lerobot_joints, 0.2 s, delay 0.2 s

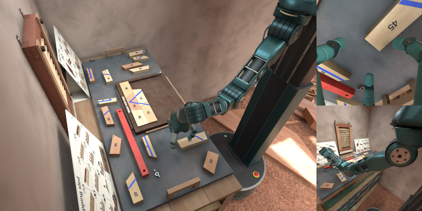R joints -17 45 68 -43 -112 -101, 590 85 97, 0 0 -100, -18 98 0, 83, tips 0 -50 153, 43 25 153, -43 25 153. Torso joints 707. Base. Camera 894 546 872, -28 -63 -72, -92 40 1
{"j1.pos": -17.2, "j2.pos": 45.2, "j3.pos": 68.1, "j4.pos": -43.4, "j5.pos": -112.2, "j6.pos": -100.7, "grip.pos": 56, "thumb_x.pos": 0.0, "thumb_y.pos": -50.3, "thumb_z.pos": 152.5, "index_x.pos": 43.3, "index_y.pos": 25.0, "index_z.pos": 152.5, "middle_x.pos": -42.9, "middle_y.pos": 24.7, "middle_z.pos": 152.8, "t1.pos": 707.3, "forward.pos": 0.0, "left.pos": 0.0, "turn_left.pos": 0.0}

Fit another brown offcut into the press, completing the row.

{"j1.pos": -30.2, "j2.pos": 38.4, "j3.pos": 81.5, "j4.pos": -43.7, "j5.pos": -111.9, "j6.pos": -110.6, "grip.pos": 57, "thumb_x.pos": 0.0, "thumb_y.pos": -50.6, "thumb_z.pos": 152.5, "index_x.pos": 43.5, "index_y.pos": 25.4, "index_z.pos": 152.5, "middle_x.pos": -43.2, "middle_y.pos": 24.8, "middle_z.pos": 152.8, "t1.pos": 707.3, "forward.pos": 0.0, "left.pos": 0.0, "turn_left.pos": 0.0}
